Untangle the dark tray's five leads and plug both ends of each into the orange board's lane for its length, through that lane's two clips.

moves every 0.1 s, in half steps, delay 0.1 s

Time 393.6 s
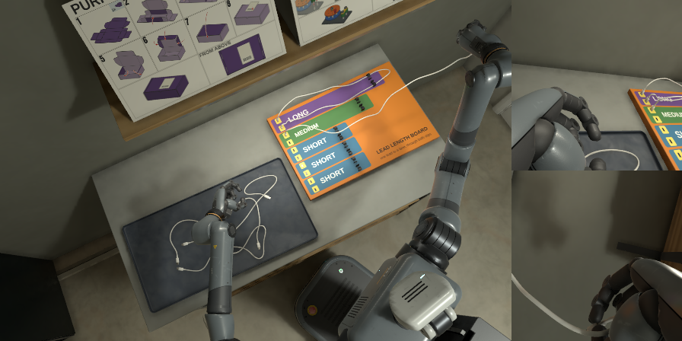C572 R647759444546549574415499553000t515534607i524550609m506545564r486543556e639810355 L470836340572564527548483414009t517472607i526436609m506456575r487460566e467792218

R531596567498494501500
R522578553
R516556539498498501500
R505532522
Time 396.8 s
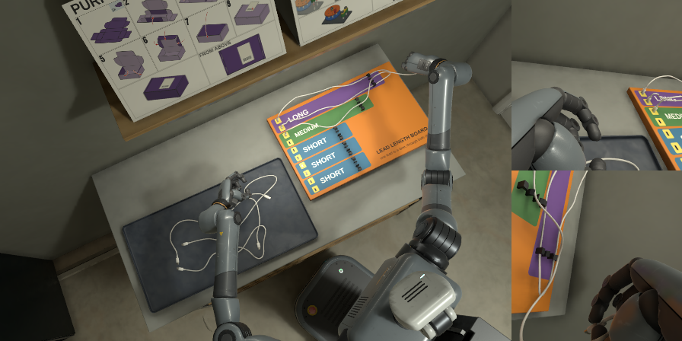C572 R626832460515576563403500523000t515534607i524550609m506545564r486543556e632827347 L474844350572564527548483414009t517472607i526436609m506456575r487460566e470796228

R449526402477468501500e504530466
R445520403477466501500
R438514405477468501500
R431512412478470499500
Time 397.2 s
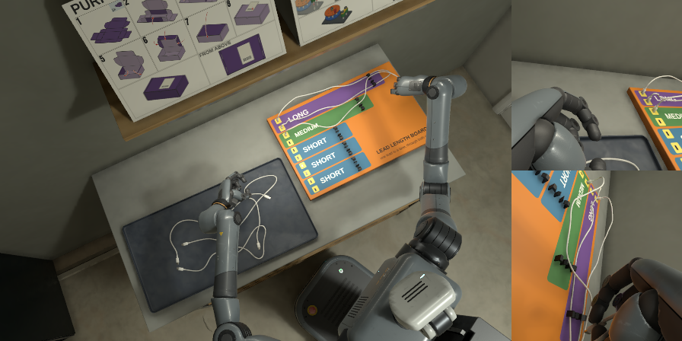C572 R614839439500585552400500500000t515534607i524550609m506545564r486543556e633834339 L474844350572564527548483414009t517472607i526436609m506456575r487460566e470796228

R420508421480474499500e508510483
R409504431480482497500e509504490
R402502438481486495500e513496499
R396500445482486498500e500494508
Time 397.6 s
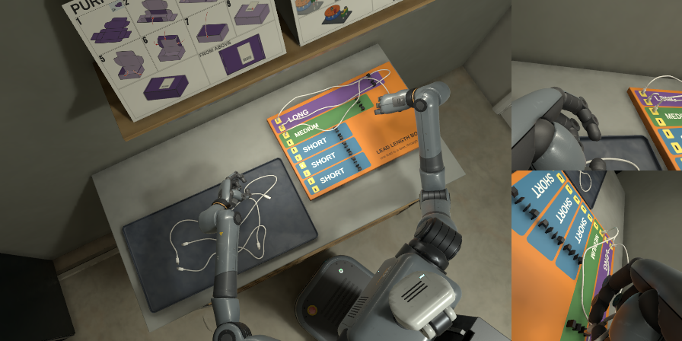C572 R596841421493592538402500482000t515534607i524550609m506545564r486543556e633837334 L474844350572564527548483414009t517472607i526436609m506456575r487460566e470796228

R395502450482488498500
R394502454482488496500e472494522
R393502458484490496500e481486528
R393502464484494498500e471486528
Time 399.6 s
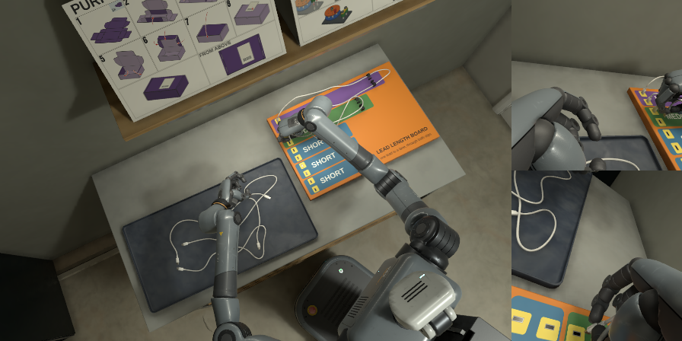C572 R513860401500600499401500487000t515534607i524550609m506545564r486543556e597831347 L474844350572564527548483414009t517472607i526436609m506456575r487460566e470796228

hold
R500506498501496502500
R501514494503494505500
R501516494503494505500
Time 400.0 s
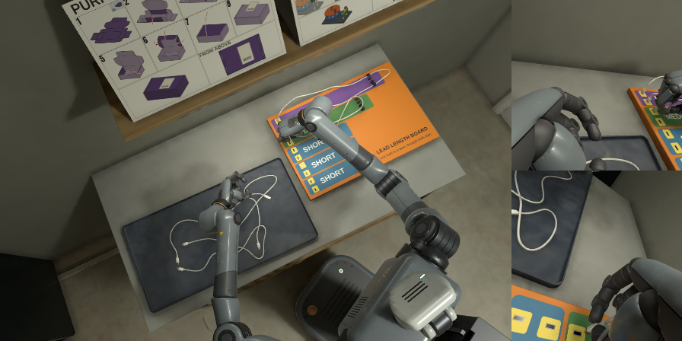C572 R513861401499600499401499486000t515534607i524550609m506545564r486543556e597831346 L474844350572564527548483414009t517472607i526436609m506456575r487460566e470796228

R501516494503494503500
R501514496501496502500
R500512498
R500512500
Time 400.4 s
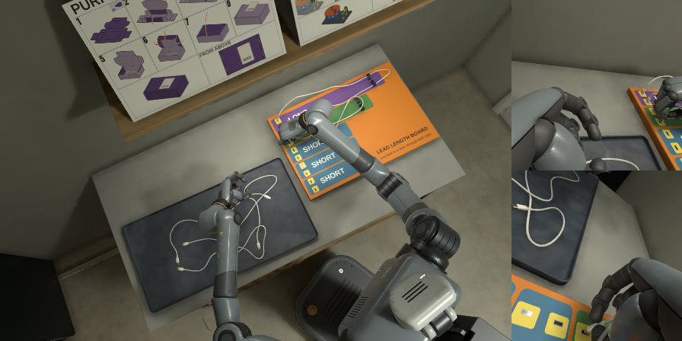C572 R513864400496600502402496482000t515534607i524550609m506545564r486543556e599833345 L474843350572564527548483414009t517472607i526436609m506456575r487460566e470796228

R500512500
R500510502
R499510504
R500508500
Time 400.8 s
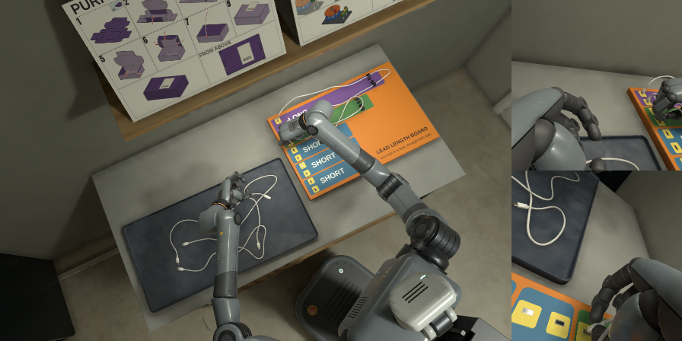C572 R513865400495600502402496482000t515534607i524550609m506545564r486543555e599833345 L474843350572564527548483414009t517472607i526436609m506456575r487460566e470796228

R503508497
hold
R500510500
hold
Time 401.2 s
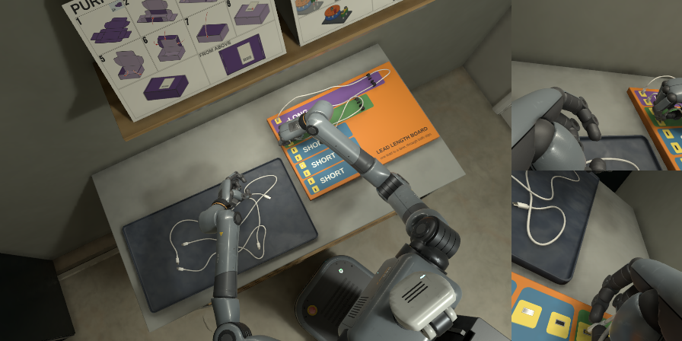C572 R513865400495600502402496482000t514534607i524550609m506545564r486543555e599833345 L474843350572564527548483414009t517472607i526436609m506456575r487460566e470796228

hold
hold
R502510500
R502512500
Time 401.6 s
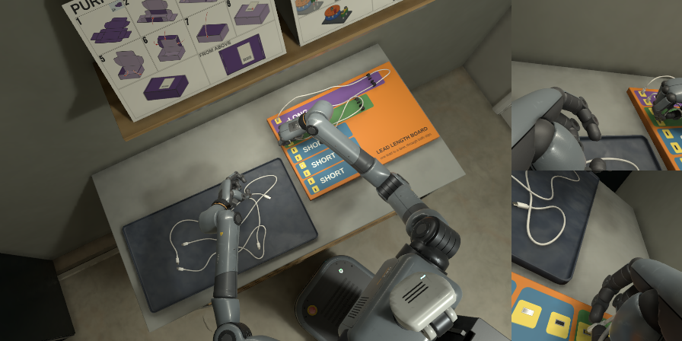C572 R513865400495600502402496482000t514534607i524550609m506545564r486543555e599833345 L474843350572564527548483414009t517472607i526436609m506456575r487460566e470796228

R504514499
hold
R501512502
R499512504
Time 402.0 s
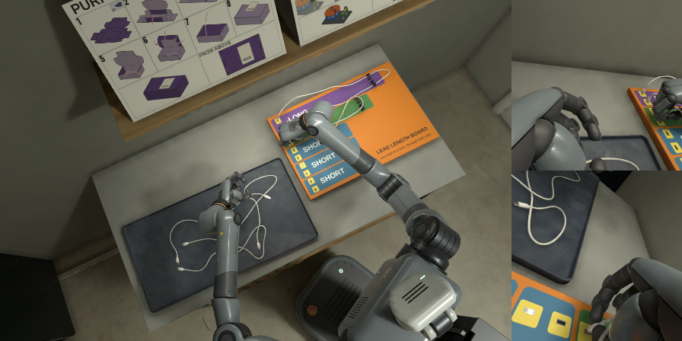C572 R513865399495600502402496482000t514534607i524550609m506545564r486543555e599833344 L474843350572564527548483414009t517472607i526436609m506456575r487460566e470796228

hold
R502512500
hold
hold
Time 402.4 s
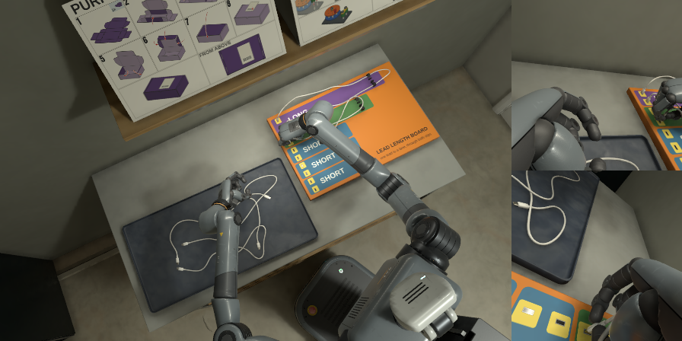C572 R513865400495600502402496482000t514534607i524550609m506545564r486543555e599833345 L474843350572564527548483414009t517472607i526436609m506456575r487460566e470796228

hold
R500506502497506495500
R500500502496512493500
R500496502495512495500
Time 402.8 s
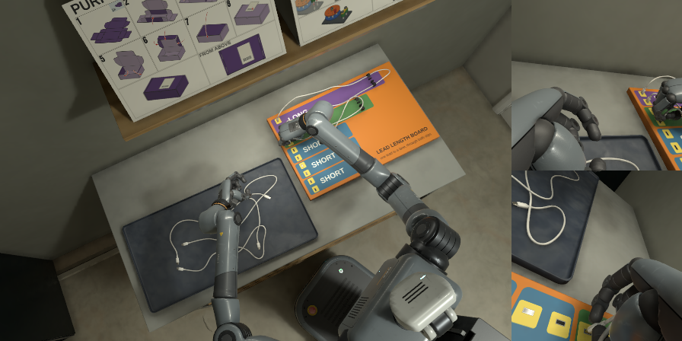C572 R513865400496600502401496484000t514534607i524550609m506545564r486543555e599833345 L474843350572564527548483414009t517472607i526436609m506456575r487460566e470796228

R500496502497510495500
R500498500
hold
R500504500
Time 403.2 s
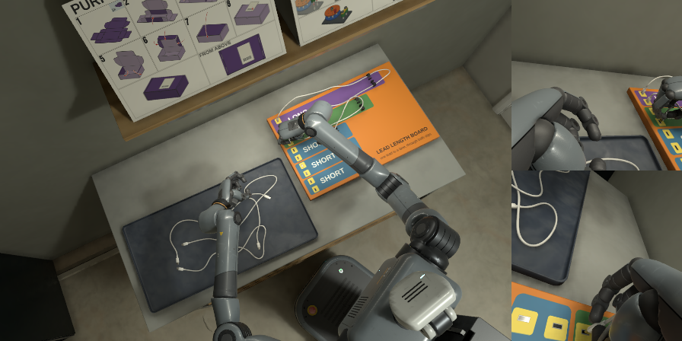C572 R513864400499600500400499490000t514534607i524550609m506545564r486543556e598833345 L474843350572564527548483414009t517472607i526436609m506456575r487460566e470796228

R500508500
R500510500
R500512500
R500510502
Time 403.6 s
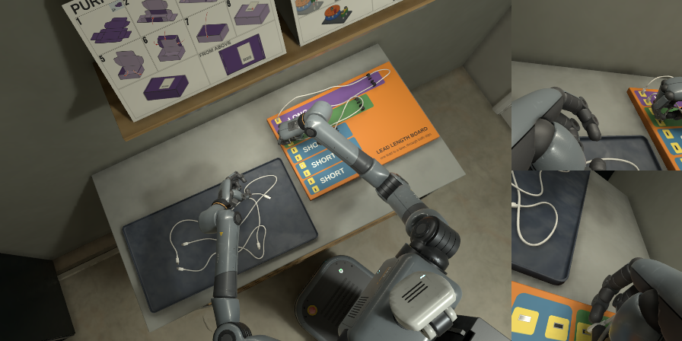C572 R513864400499600501400499490000t514534607i524550610m506545564r486543556e599833344 L474843350572564527548483414009t517472607i526436609m506456575r487460566e470796228

hold
R502510500
R503510497
R502510499
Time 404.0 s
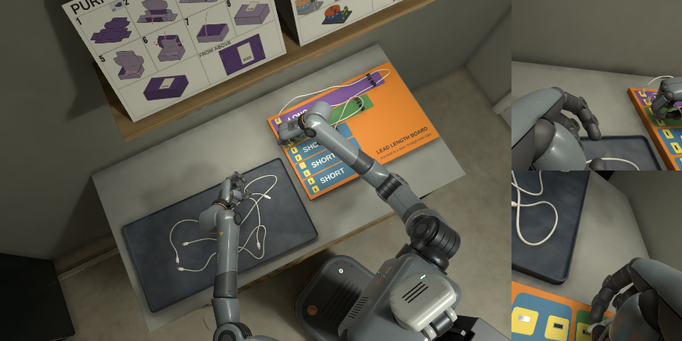C572 R513865400499600501400499490000t514534607i524550609m506545564r486543555e598833344 L474843350572564527548483414009t517472607i526436609m506456575r487460566e470796228

R501510502
hold
hold
hold
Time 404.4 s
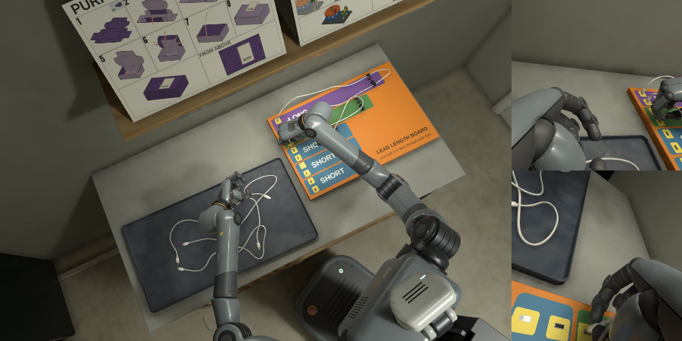C572 R513865400499600501400499490000t514534607i524550609m506545564r486543555e599833344 L474843350572564527548483414009t517472607i526436609m506456575r487460566e470796228

hold
hold
hold
hold
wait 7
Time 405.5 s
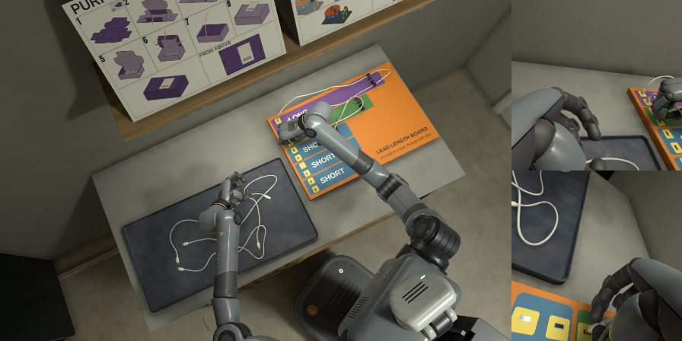C572 R513865400499600501400499490000t514534607i524550609m506545564r486543555e599833344 L474843350572564527548483414009t517472607i526436609m506456575r487460566e470796228

hold
R500504502
R500500502e492502498
hold
hold
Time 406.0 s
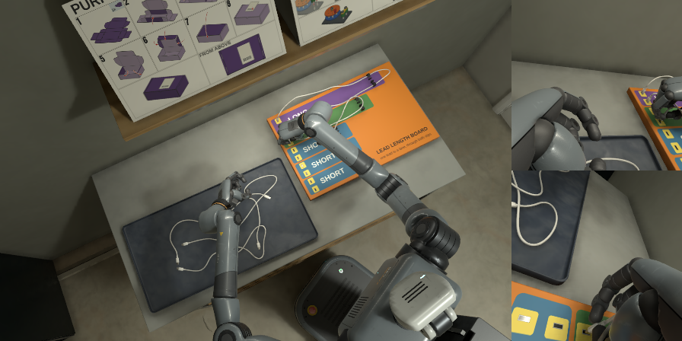C572 R513864400499600501400499490000t514534607i524550609m506545564r486543555e598834344 L474844350572564527548483414009t517472607i526436609m506456575r487460566e470796228

hold
R502502500499500504500
R502502499498500508500
R504502499498500510500
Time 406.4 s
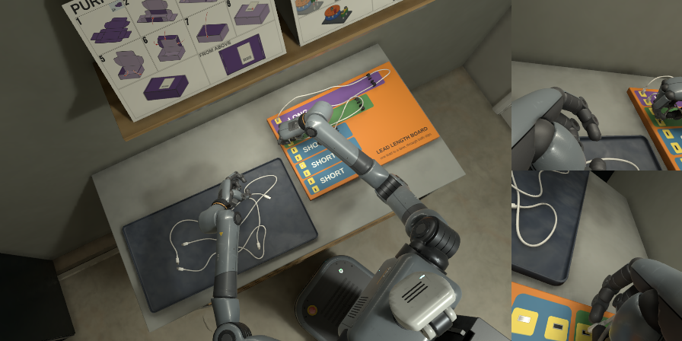C572 R513864400497600501401497490000t514534607i524550610m506545564r486543556e598834344 L474843350572564527548483414009t517472607i526436609m506456575r487460566e470796228

R504500501498500508500
R502502500
R500506500
R500506500
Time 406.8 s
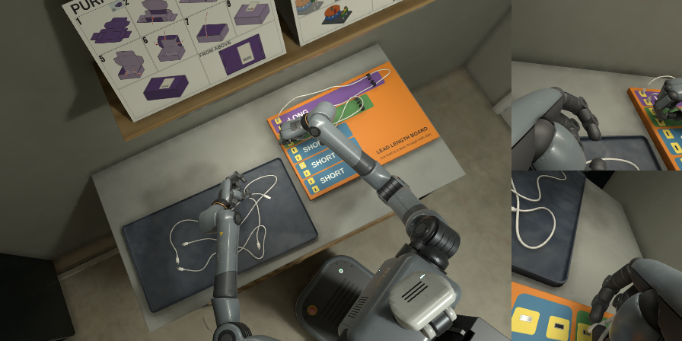C572 R513864400493600500401493490000t514534607i524550609m506545564r486543556e600835343 L474843350572564527548483414009t517472607i526436609m506456575r487460566e470797228

R500508500
hold
hold
hold
R502510499
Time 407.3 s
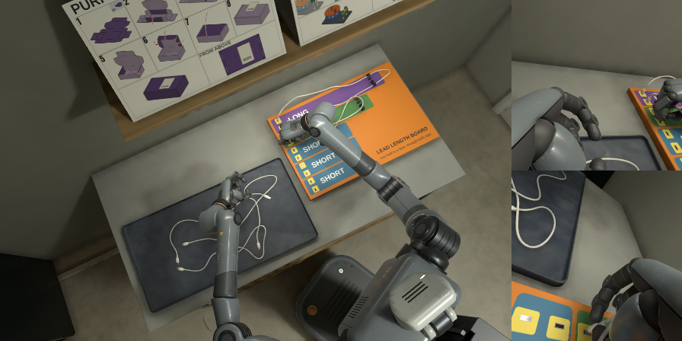C572 R513865400492600500401492490000t514534607i524550609m506545564r486543556e600835342 L474843350572564527548483414009t517472607i526436609m506456575r487460566e470796228

R502512499
R503512497
R503512497498500500500
R502512500
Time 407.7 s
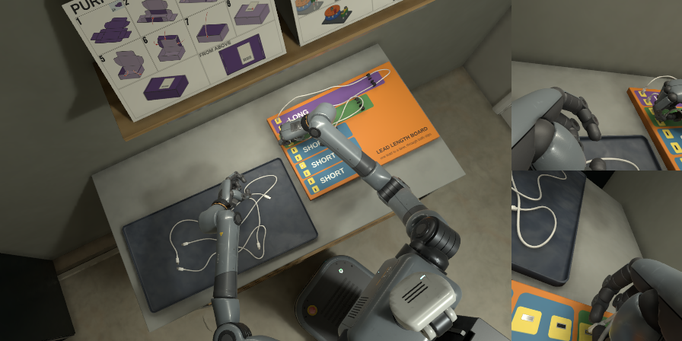C572 R513865399492600500401492490000t514535607i524550609m506545564r486543556e600836342 L474843350572564527548483414009t517472607i526436609m506456575r487460566e470797228

R499510504
R501510502
R502512500
hold
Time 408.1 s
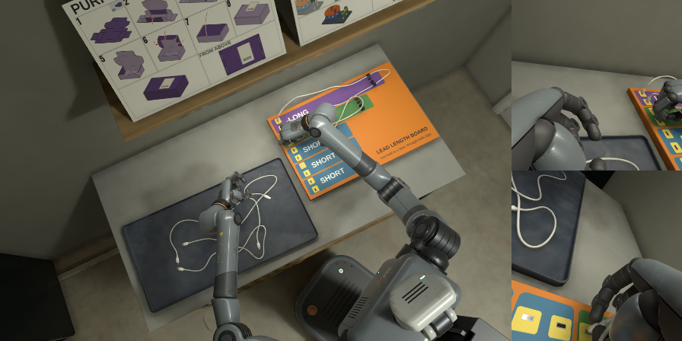C572 R513865399492600500401492490000t514535607i524550609m506545564r486543556e600836342 L474843350572564527548483414009t517472607i526436609m506456575r487460566e470797228

hold
R502516499t506519490i499482485
R502522499t506520489
Ri498481484
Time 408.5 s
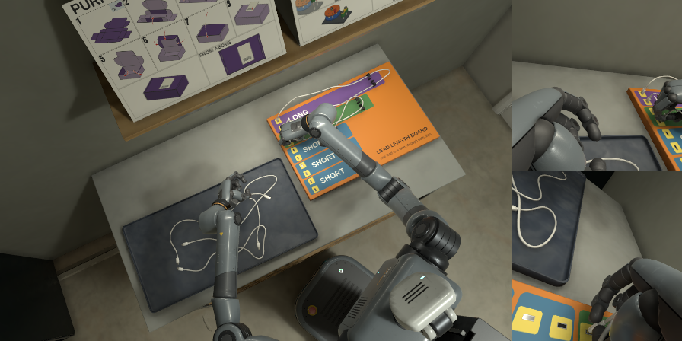C572 R513865399491600501401492490000t514535607i524550609m506545564r486543556e600836342 L474843350572564527548483414009t517472607i526436609m506456575r487460566e470797228

hold
R501520502
hold
Rt508523487i499479481
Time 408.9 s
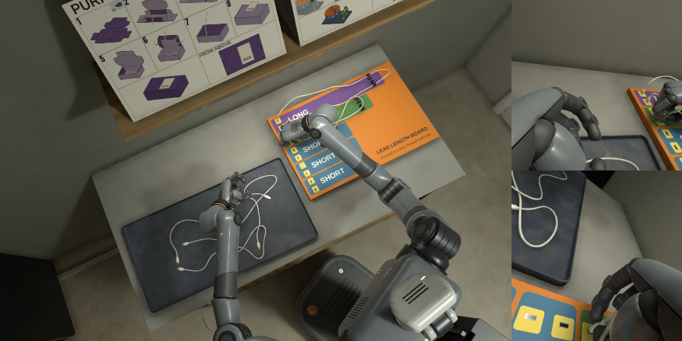C572 R513866399491600501401491490000t513535607i524550609m506545564r486543556e600836342 L474843350572564527548483414009t517472607i526436609m506456575r487460566e470797228

R503526503t508526484i498476478
R504530501t508527483i498476477
R503530503t509527483i498475476
R503528505
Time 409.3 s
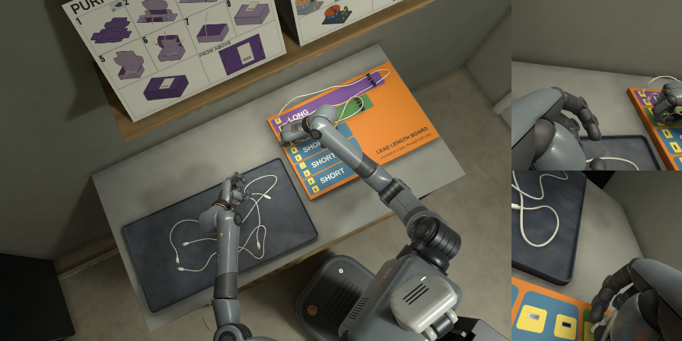C572 R514866399491600501401491490000t512535607i524550609m506545564r486543555e601836341 L474843349572564527548483414009t517472607i526436609m506456575r487460566e470797228

hold
hold
R503532505
R503536503
R503538503
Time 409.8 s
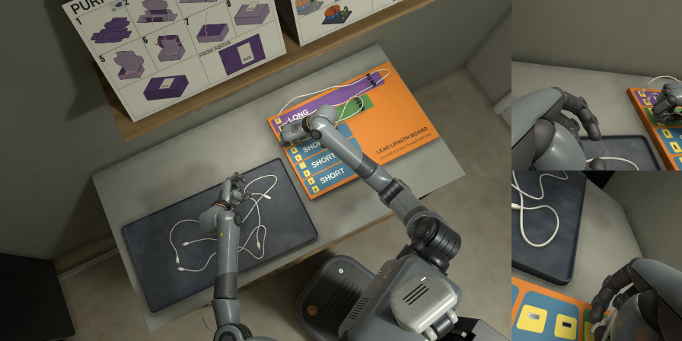C572 R514866399491600501401491490000t512535607i524550609m506545564r486543555e601837341 L474843349572564527548483414009t517472607i526436609m506456575r487460566e470797228

hold
L496504507498500500500
hold
Rt510523487i499489491
